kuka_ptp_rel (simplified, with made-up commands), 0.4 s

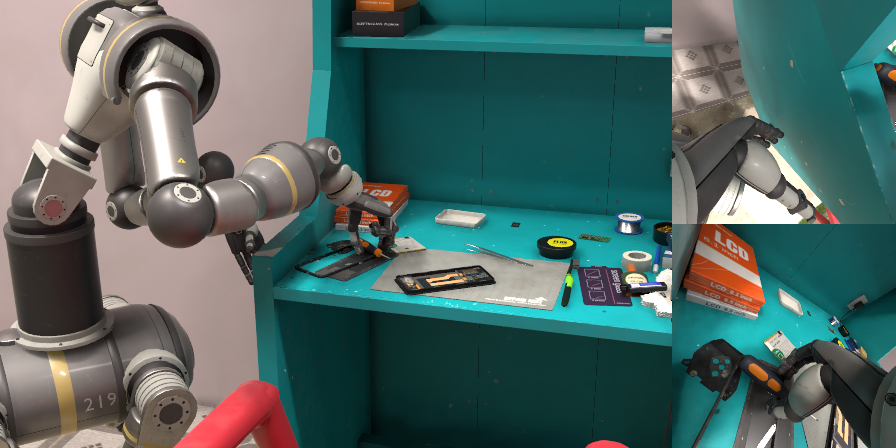R joints -2 59 22 137 40 -63 29, 521 -350 770, 0 -6 -100, 100 5 0, 33, tips 12 17 104, 20 63 105, 6 63 105, -8 34 55, -18 33 50. L joints 33 -1 -69 120 0 -86 132, 356 -233 727, -15 -90 -41, -48 -30 83, 81, tips 13 10 103, 18 -89 104, 3 -89 105, -11 -90 102, -24 -88 86. Torso joints 111. Camera -230 -1834 1407, 39 86 -34, 90 -43 -3

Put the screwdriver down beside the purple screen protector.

R: GRIP(19.4)
R: SET_thumb({thumb_x 0.1, thumb_y 3.6, thumb_z 0.0})
R: SET_index({index_x 0.0, index_y -4.6, index_z 0.1})
R: SET_middle({middle_x 0.0, middle_y -3.8, middle_z 0.0})
